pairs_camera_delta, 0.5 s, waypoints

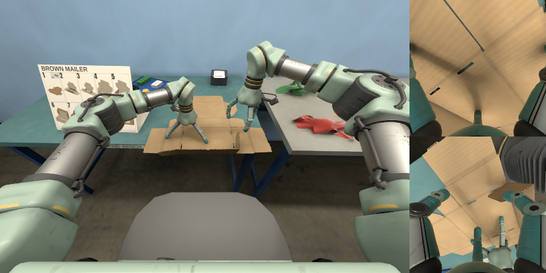R 162 -71 591, -7 74 67, -84 32 -43, 105, tips 0 -65 147, 51 29 147, -51 29 147. L -79 -15 693, 0 69 73, 15 -72 68, 142, tips 0 110 127, 96 -55 128, -96 -55 129. Base. Head 0 47. Camera 493, 0 -68 -73

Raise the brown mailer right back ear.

R: position x=+34 y=-40 z=+87 rotation rx=+1.3 ry=+18.6 rz=+23.7 grip=-38 thumb thumb_x=+0 thumb_y=+16 thumb_z=+0 index index_x=-19 index_y=-11 index_z=-8 middle middle_x=+19 middle_y=-11 middle_z=-9 | L: position x=-1 y=+15 z=+14 rotation rx=+0.4 ry=+0.3 rz=+0.3 thumb thumb_x=+0 thumb_y=-4 thumb_z=+3 index index_x=-12 index_y=+7 index_z=+10 middle middle_x=+11 middle_y=+6 middle_z=+9 | base forward=+0 left=+0 turn_left=+0.0
